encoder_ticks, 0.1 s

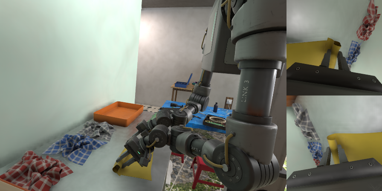R joints 4 8 -66 88 51 -47 -75, 427 -50 33, 70 5 -71, -71 -5 -70, 23. L joints -6 11 -52 95 50 -43 -80, 412 136 32, 70 5 -72, 71 6 70, 23. Torso joints 915. Base. Camera 201 670 452, 25 -94 -21, -96 -27 8
2095,2140,1292,3046,2625,1515,1199,23,1980,2171,1460,3133,2615,1558,1135,23,915,0,0,2048

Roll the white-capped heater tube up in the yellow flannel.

2085,2138,1270,3007,2650,1614,1220,20,1970,2169,1443,3096,2633,1661,1157,20,915,0,0,2048
